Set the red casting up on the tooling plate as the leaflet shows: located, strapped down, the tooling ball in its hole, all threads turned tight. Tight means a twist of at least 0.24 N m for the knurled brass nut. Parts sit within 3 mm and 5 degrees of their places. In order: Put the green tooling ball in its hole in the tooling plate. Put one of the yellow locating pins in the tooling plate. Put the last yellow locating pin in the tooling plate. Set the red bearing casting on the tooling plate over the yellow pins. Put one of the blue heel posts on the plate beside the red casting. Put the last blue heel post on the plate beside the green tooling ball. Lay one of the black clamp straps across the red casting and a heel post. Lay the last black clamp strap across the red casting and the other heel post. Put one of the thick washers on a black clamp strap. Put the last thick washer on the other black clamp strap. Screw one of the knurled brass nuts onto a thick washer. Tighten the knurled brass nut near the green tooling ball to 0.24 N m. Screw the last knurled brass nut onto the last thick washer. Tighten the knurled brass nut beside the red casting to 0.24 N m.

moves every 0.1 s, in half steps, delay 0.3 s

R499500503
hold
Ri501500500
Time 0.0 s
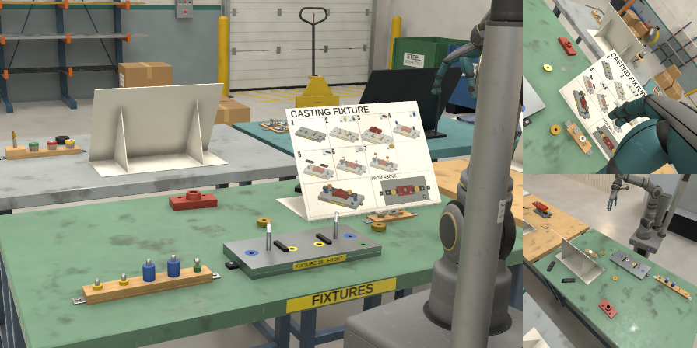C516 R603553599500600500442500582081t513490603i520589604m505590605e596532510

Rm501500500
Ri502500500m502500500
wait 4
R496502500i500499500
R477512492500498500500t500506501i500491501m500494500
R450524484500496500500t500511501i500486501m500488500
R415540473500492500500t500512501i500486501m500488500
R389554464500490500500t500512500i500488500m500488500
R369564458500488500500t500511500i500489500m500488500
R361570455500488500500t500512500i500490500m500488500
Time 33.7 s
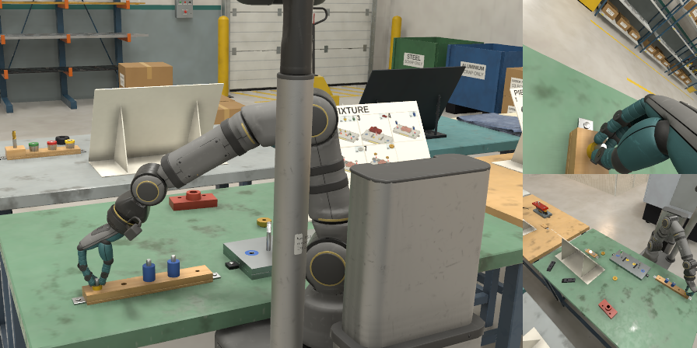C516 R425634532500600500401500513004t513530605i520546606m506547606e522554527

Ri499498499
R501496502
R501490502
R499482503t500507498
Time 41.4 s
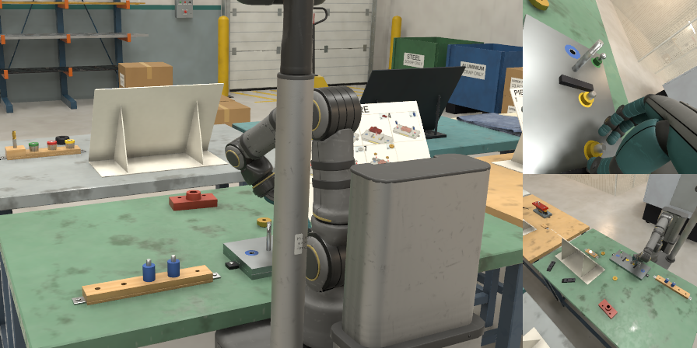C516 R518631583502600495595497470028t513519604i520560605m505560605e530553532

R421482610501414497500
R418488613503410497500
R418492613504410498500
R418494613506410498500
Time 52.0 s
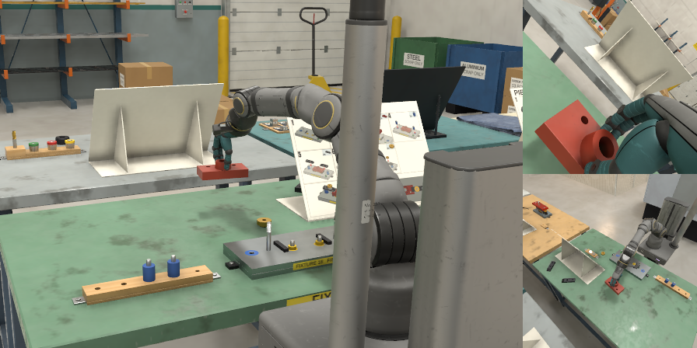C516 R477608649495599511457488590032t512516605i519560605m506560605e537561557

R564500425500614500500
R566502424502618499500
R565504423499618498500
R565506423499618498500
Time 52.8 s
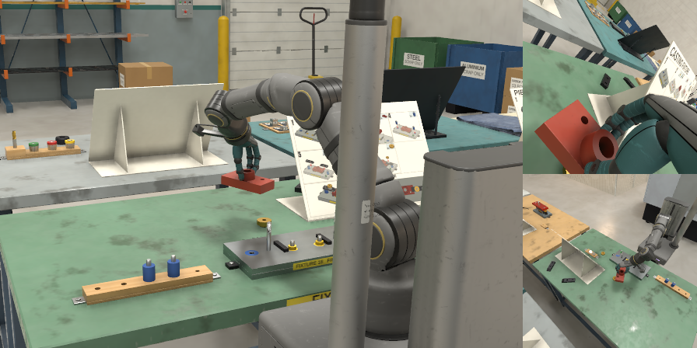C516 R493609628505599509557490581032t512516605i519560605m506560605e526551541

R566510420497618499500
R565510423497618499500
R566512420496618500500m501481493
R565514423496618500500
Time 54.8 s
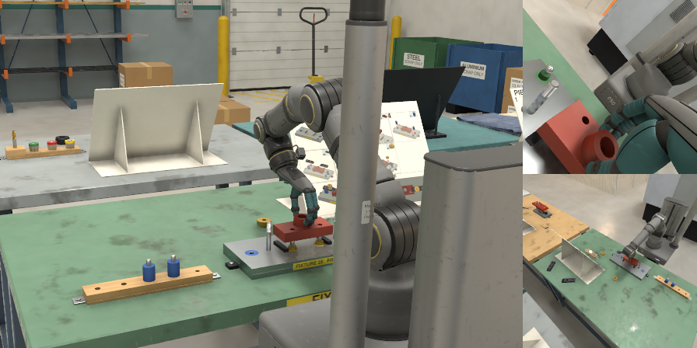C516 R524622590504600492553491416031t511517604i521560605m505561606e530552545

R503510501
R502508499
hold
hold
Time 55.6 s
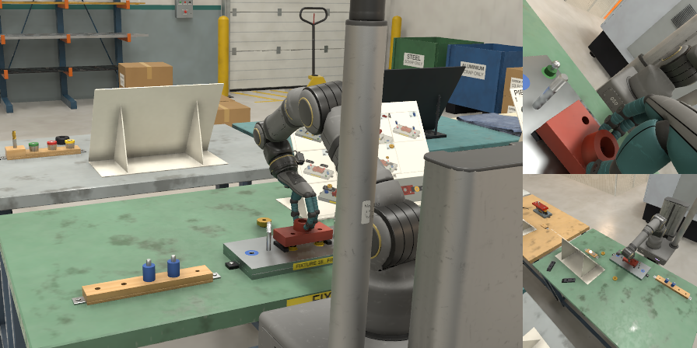C516 R524625590504599490555489417031t511517604i521560605m505561606e530553547

R501508502500502500500t499500500i499500500m499500500
R503510501500504500500t499500500i500501500m499501500
R503506501t499500500i500502500m500502500
Rt500499500i500502500m500502500
Rt500499500i500503500m500503500
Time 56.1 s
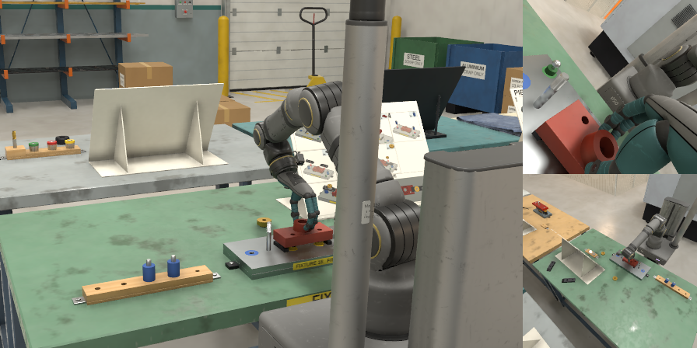C516 R524626591504599490555489417033t512515605i521560606m505561606e530554547

Rt501494499i500507499m500507499
Rt502492499i499508499m501507499
Rt502495500i499505500m501505499
R500494500t501499501
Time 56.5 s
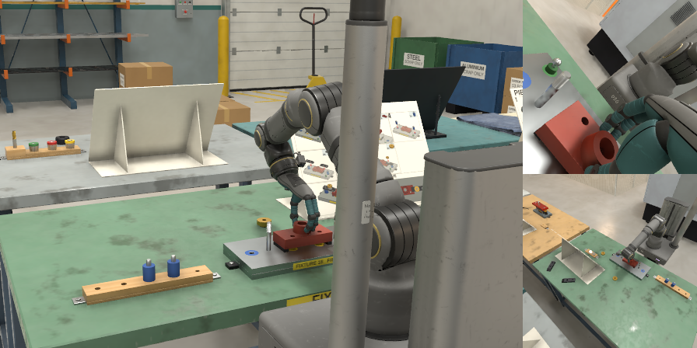C516 R524627591503599490554489416038t511513605i521563606m505564606e530554547

R500474500t500502500
R498450494500496500500t500502500
R490444465501476502500m500499500
R477452431503452501500
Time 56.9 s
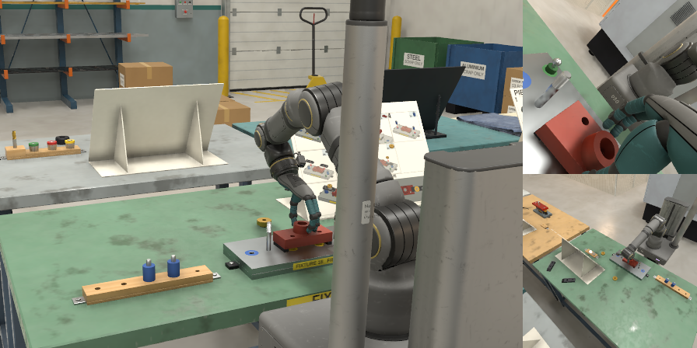C516 R525627591503599490554489416051t513507604i520570605m505570605e530554547

R458474396503426501500
R444490378503408501500
R432502375503398503500
R423508380502394504500
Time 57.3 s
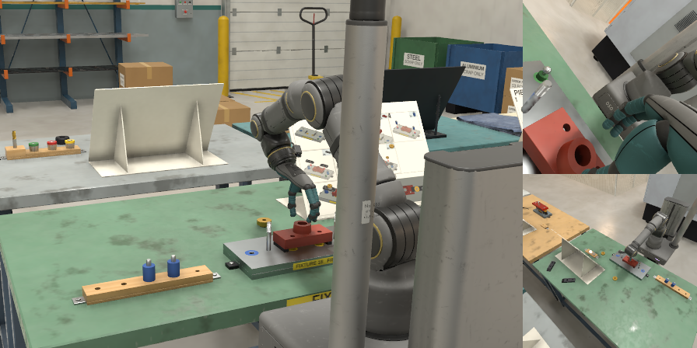C516 R523619586504599491562490422049t513508604i520570605m506570605e531549541

R414510393502394504500
R406510407502392504500
R397510422500392504500
R389510434500392504500
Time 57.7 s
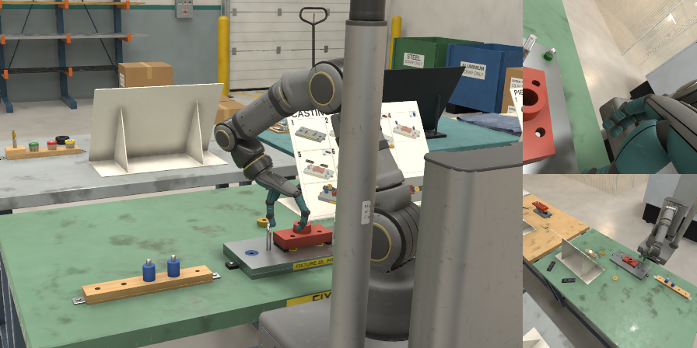C516 R513618567506600496594493465049t513508604i520570605m506570605e533539525

R380510449498394505500
R373510461498394505500
R364514475496394506500
R357518487496396506500
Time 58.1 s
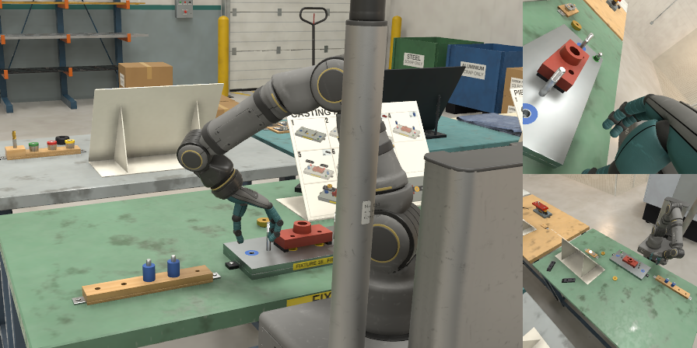C516 R496620553506600500596495526049t513508604i520570605m506569605e533538517

R365530499496404506500
R381544507498418505500e455526517
R420552510500446504500
R458554509
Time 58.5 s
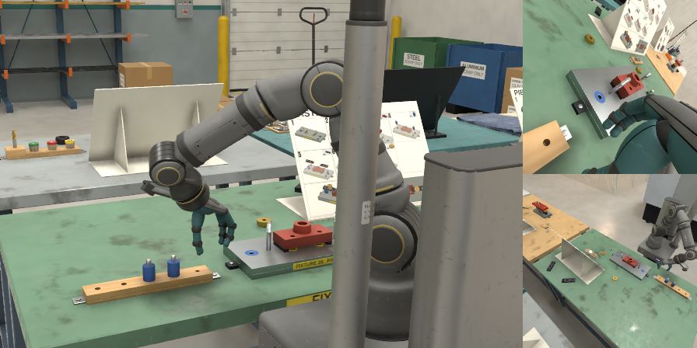C516 R474623547503600501565498576049t513508604i520570605m506569605e527540515

R487540505499490503500
hold
hold
hold
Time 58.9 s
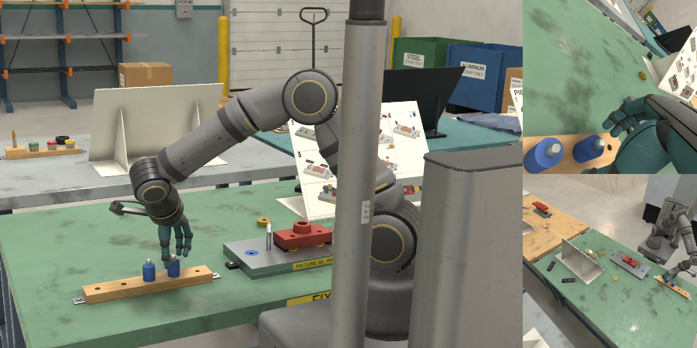C516 R459630548501600501533499594049t513508604i520570605m506569605e520544517

hold
hold
hold
hold
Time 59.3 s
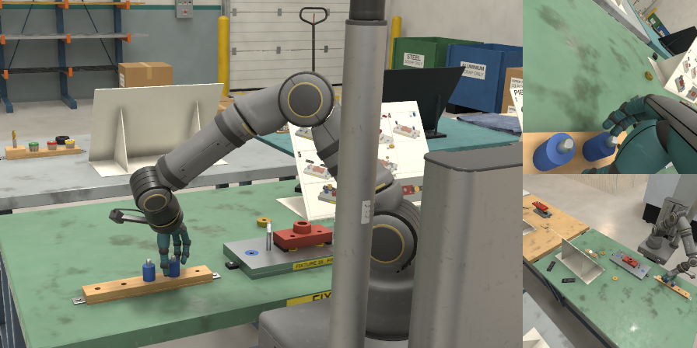C516 R458633548501600500532500595049t513508604i520570605m506569605e519544518

R502498504
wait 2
Rt500506500i500495500m500495500
R501500502
Ri500495500m500495500
Rt500504500i500495500m500495500
Rt500504500i500495500m500495500
Rt500504500i500495500m500495500
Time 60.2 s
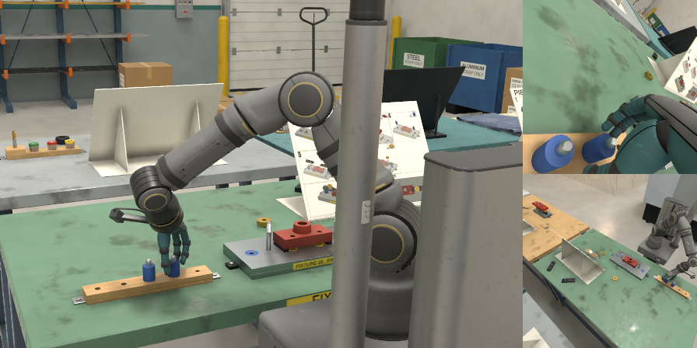C516 R458633548500600500532500595040t513513604i520566605m505565605e519544518

Rt500504500i500495500m500495500
Rt500504500i500495500m500495500
Rt500504500i500495500m500495500
Rt500504500i500494500m500495500
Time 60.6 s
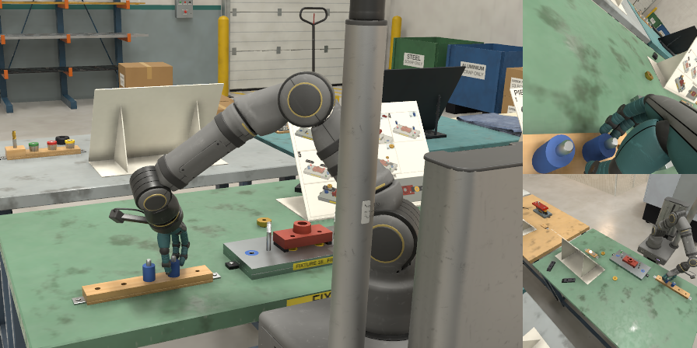C516 R458633548500600500532500595030t513517604i520560605m505560605e519545518

Rt500504500i500494500m500495500
Rt500504500i500499500m499500500
Rt500503499i499497499m500498499
Rt501509498i499494498m500496498
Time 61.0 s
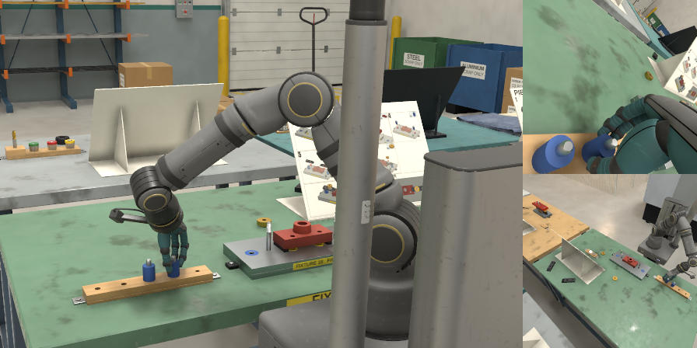C516 R458633549500600500532500595021t513521604i520554606m505554605e519545518

Rt501514496i499491497m500492497
Rt501515496i499490497
R501496502t501516495i498490497m500492497
R501490502
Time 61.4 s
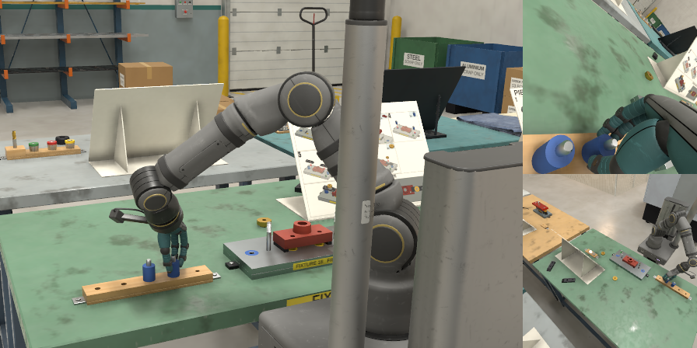C516 R458633548500600500532500595018t513523604i520553606m505553605e519545518

R501480502
R503472501
R503470501
R503468501
R501474502
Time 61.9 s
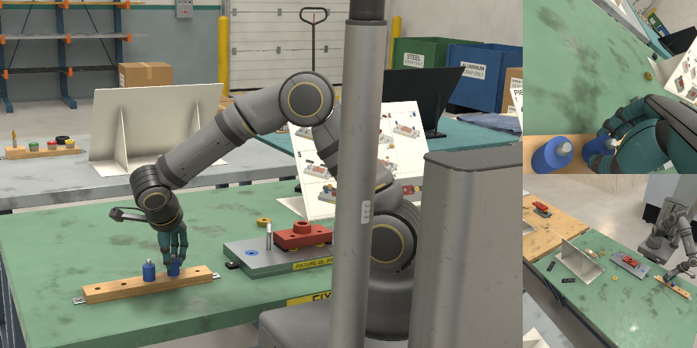C516 R458632549501600500532500595017t513523604i520553606m506553605e519544518

hold
hold
hold
hold
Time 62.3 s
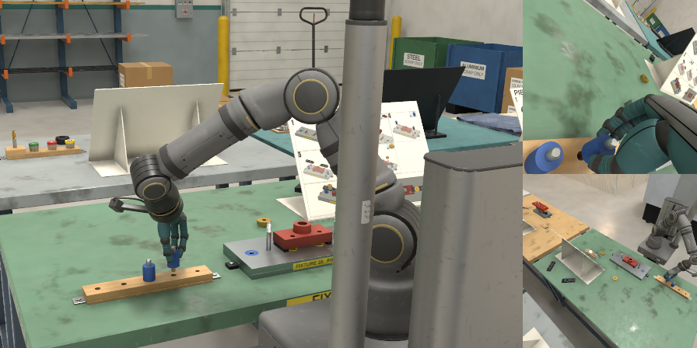C516 R458627548500600500532500595017t513523604i520553606m506553605e521543517

R513484510500498500500
R528470521500496500500
R557464541501490502500
R583470558501484502500
R602480572500480500500
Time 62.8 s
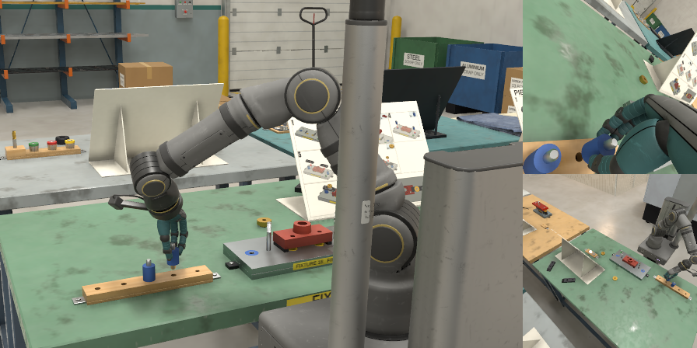C516 R458626549501600500532500595017t513523604i520553606m506553605e522543517

R612486581500480500500
R618492583500478500500
R618498583500478500500
R611508577500478500500
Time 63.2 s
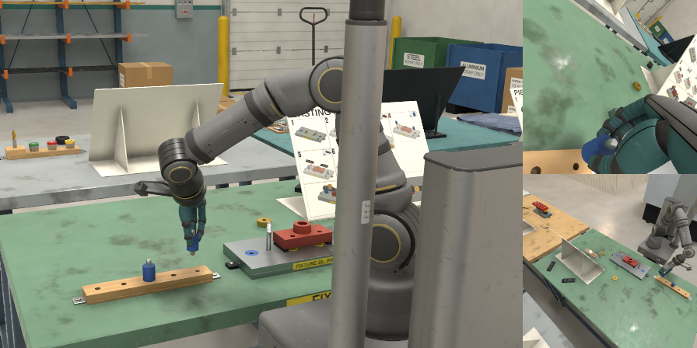C516 R469621557500600501525500597017t513523604i520553606m506553605e533537515

R598520567500482500500
R568532547500488500500
R538538527
R515530511
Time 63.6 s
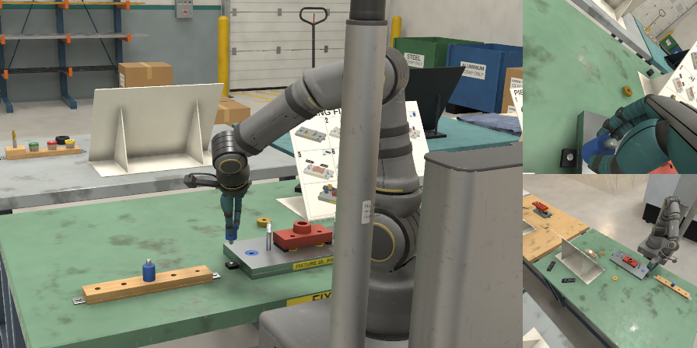C516 R488621570499600500512500599017t513523604i520553606m506553605e547533511

hold
hold
hold
hold
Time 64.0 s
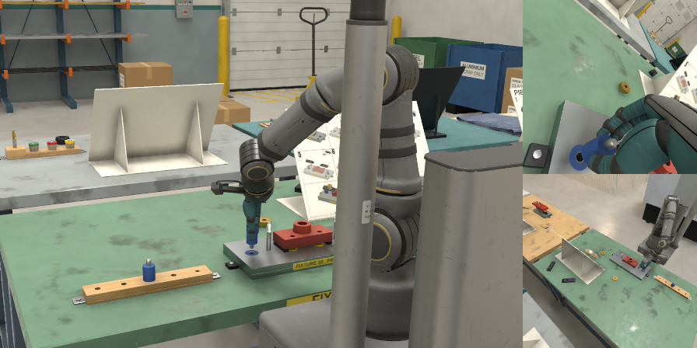C516 R497627576499600500507500600017t513523604i520553606m506553605e548533511

R499502503
R499504503
R499506503
R501508502
R501510502t503515495m499492497
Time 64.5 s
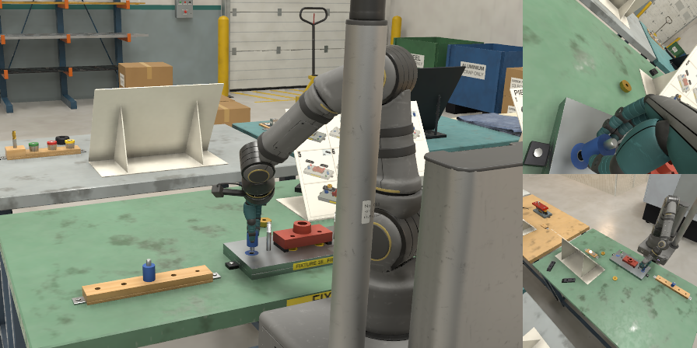C516 R497627576499600500507500600017t513523604i520553606m506553605e548533511

R501512502
hold
hold
hold
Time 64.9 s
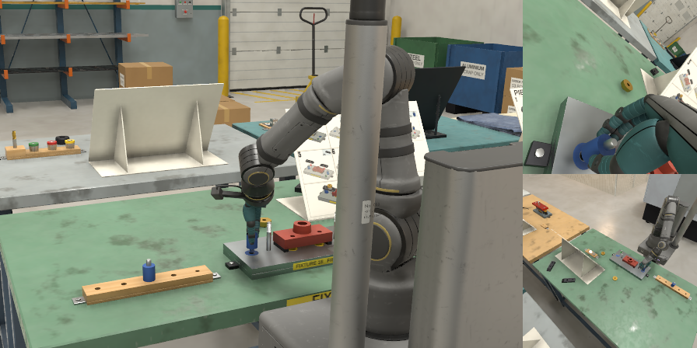C516 R497629576499600500507500600017t513523604i520553606m506553605e547533512

Rt500516496m500494498
hold
hold
R501508502t500508498i499495499m500497499
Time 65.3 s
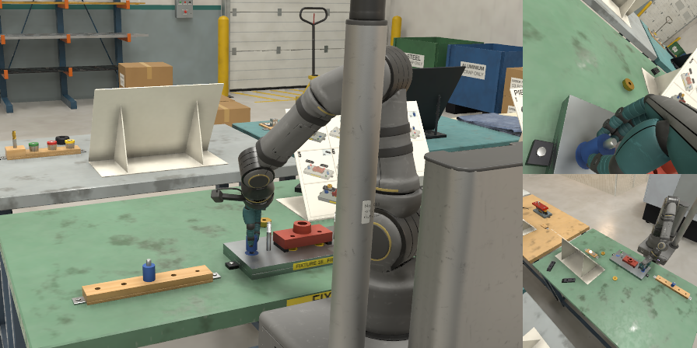C516 R497630576499600500507500600017t514523604i520553606m505552605e546533513

R501514502t501500500i500499500m500499500
Rt501499500i500501500m500501500
Rt501499500i500502500m500501500
Rt500499499m500502499
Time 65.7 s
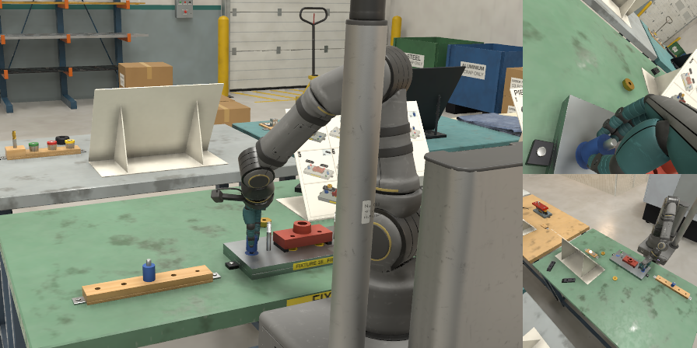C516 R497630576499600500507500600017t513523604i520553606m505552605e546533513

Rt500498499i500503499m500503499
Rt499492500i500509500m500510500
Rt499493500
Rt499496500i500505500
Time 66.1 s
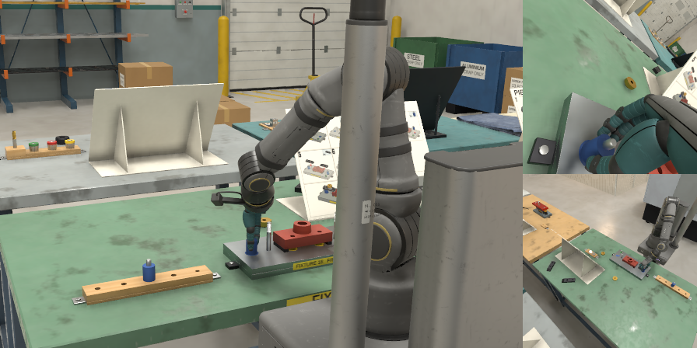C516 R497632576499600500507500600021t514521605i520555606m505554605e545534514

hold
R501486502t500499501i500502500m500503500
R501458502m500502500
R485442489500494500500t500499500i500502500
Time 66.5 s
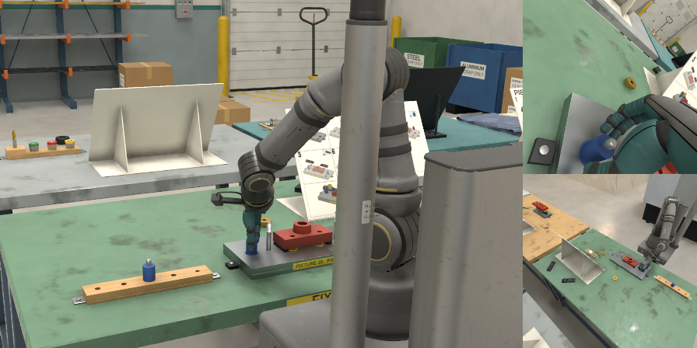C516 R497632576499600500507500600036t513514604i520563606m505563605e545534514

R452444468500484500500
R418462444500474500500
R389482428500466500500
R376496418500462500500
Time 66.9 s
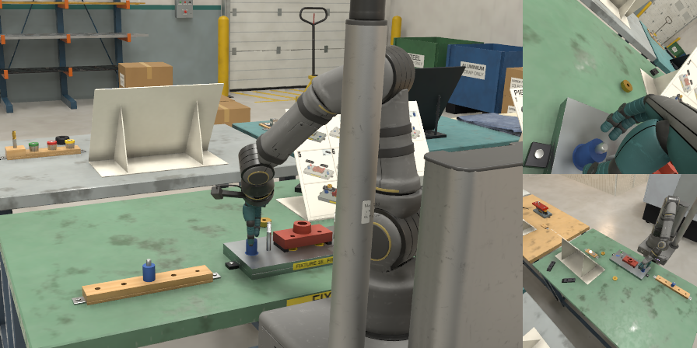C516 R496627576499600501507499600039t513513605i520565606m505565605e548533511

R368502415499460498500
R367504413497460499500
R367506411498458501500
R373516415498460501500
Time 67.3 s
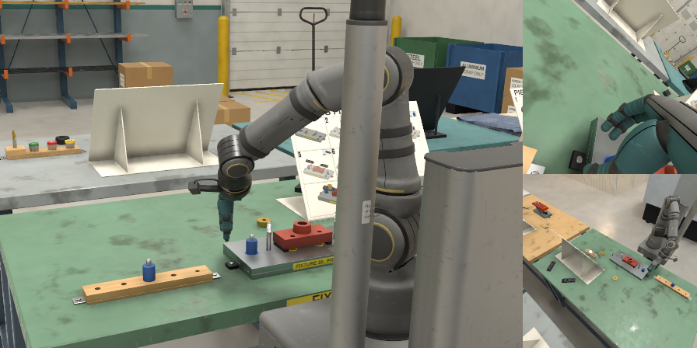C516 R481622566499600501490499599040t513513604i520565606m505566605e546533511

R382530422498464501500
R410544441500472500500
R446554464
R479548485
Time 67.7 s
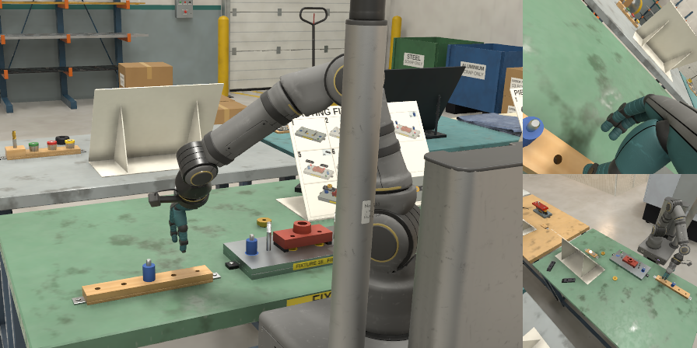C516 R459623551500600500468500595040t513513604i520565606m505566605e536536514

R495532498
R501514502499498503500
hold
hold
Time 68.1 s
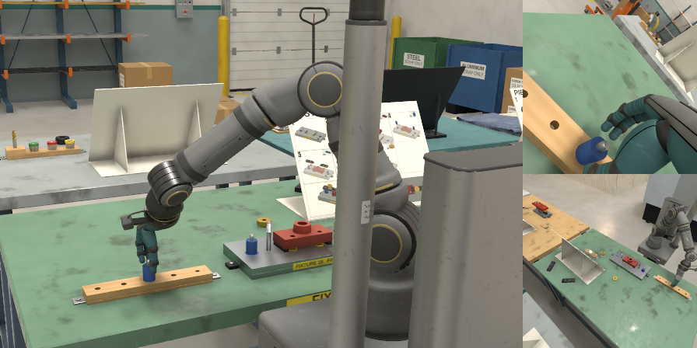C516 R447631543501600500457500590040t513513604i520566606m505566605e526540516

hold
Rt500503500i500497500m500497500
Rt500505500i500494500m500495500
Rm500495500
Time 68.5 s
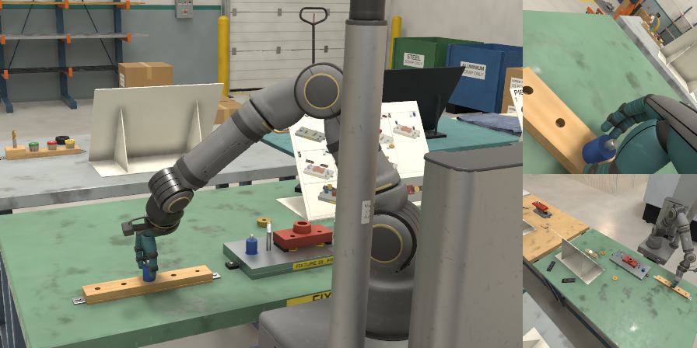C516 R447633543500600500456500590040t513513604i520566606m505566605e525541517

Rt500504500i500494500m500495500
Rt500504500i500494500m500495500
Ri500494500m500495500
Rt499504500i500494500m500495500
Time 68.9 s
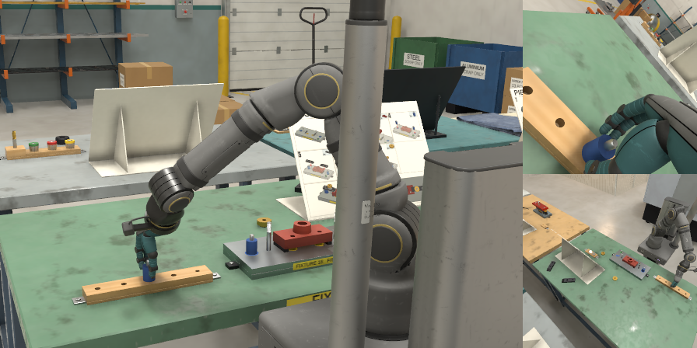C516 R447633543500600500456500590031t513517604i520560606m505561605e525541516

Rt499504500i500494500m500495500
Rt500504500i500499500m500495500
Rt500499500
R503500501t501506498i499495498m500497498
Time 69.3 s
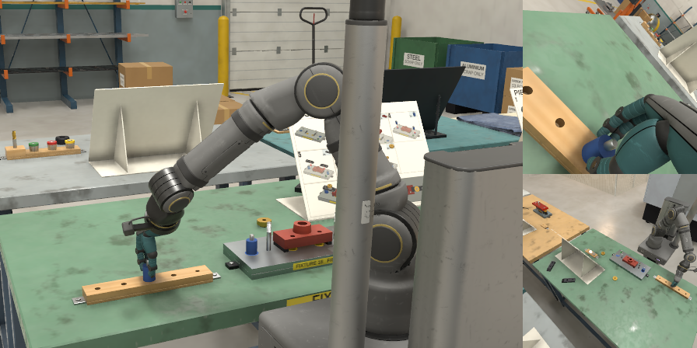C516 R447633543500600500456500590021t513521604i520554606m505555606e525540516

Rt501511497i499491497m500495497
Rt501513497
R503492501
R501486502i498493498
R501476502m500495498
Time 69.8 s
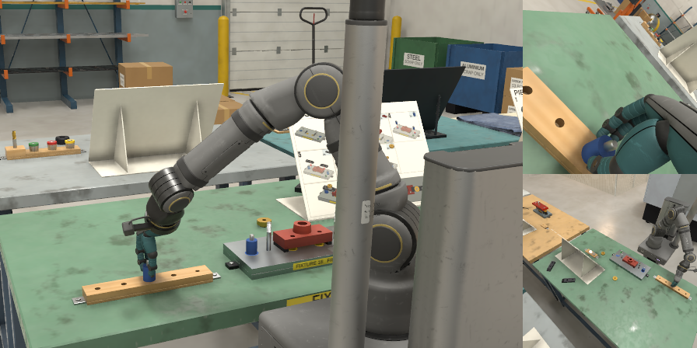C516 R447633543500600500456500590018t513522604i520552605m505553605e525540517

R501472502
R501470502
R501470502t501513497i499492498m500494498
R501476502t501515496
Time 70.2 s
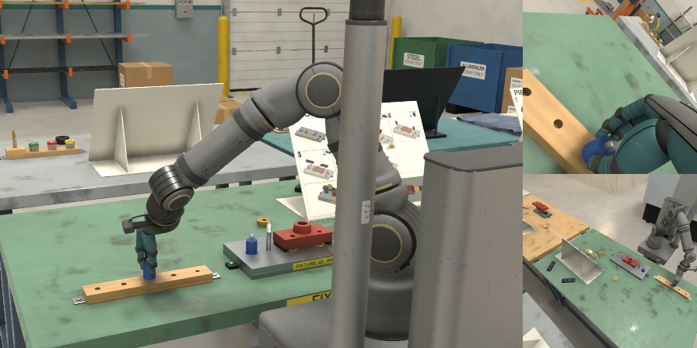C516 R447632543500600500456500590017t513522604i520552605m505553605e526540516

Rt501516495i498491497m500493497
hold
Rt502516495
hold
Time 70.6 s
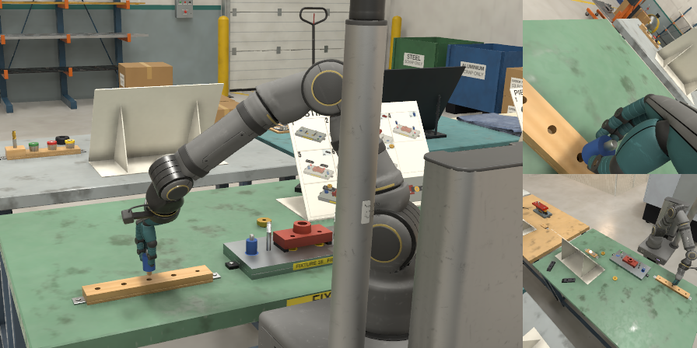C516 R447627543500600500456500590017t513523604i521552606m505553605e528539516

hold
R515482509500504500500
R532466519500508500500
R563452536500514500500
R592450552500518500500
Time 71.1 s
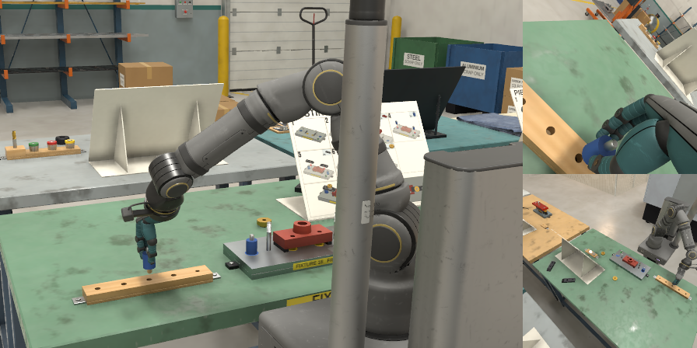C516 R447626543500600500456500590017t512523604i520552606m506553605e528539516

R612452565500524500500
R624456571500526500500
R629460574500528500500
R632462575500528500500
